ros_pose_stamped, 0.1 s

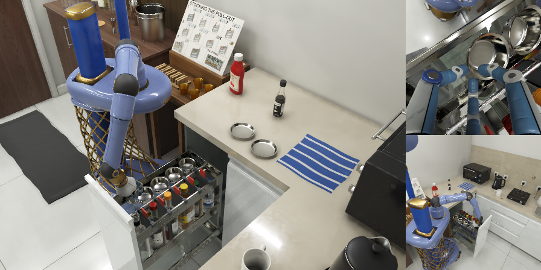R 280 -362 257, 12 34 -93, 97 14 18, 18, tips 0 -17 147, 15 8 146, -14 8 146. Base. Camera 980 -1163 1480, -33 69 -65, 90 43 1
pose: {position: {x: 0.2796, y: -0.3623, z: 0.2572}, orientation: {x: -0.632, y: -0.753, z: -0.172, w: 0.064}}
gripper: {position: 0.0178}
thumb: {thumb_x: 0.0000, thumb_y: -0.0172, thumb_z: 0.1467}
index: {index_x: 0.0151, index_y: 0.0084, index_z: 0.1462}
middle: {middle_x: -0.0142, middle_y: 0.0078, middle_z: 0.1462}
base: {forward: 0.0000, left: 0.0000, turn_left: 0.000}

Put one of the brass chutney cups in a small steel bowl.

pose: {position: {x: 0.2812, y: -0.3518, z: 0.2889}, orientation: {x: -0.622, y: -0.763, z: -0.167, w: 0.058}}
gripper: {position: 0.0316}
thumb: {thumb_x: 0.0000, thumb_y: -0.0252, thumb_z: 0.1467}
index: {index_x: 0.0221, index_y: 0.0124, index_z: 0.1462}
middle: {middle_x: -0.0222, middle_y: 0.0128, middle_z: 0.1462}
base: {forward: 0.0001, left: 0.0002, turn_left: 0.000}
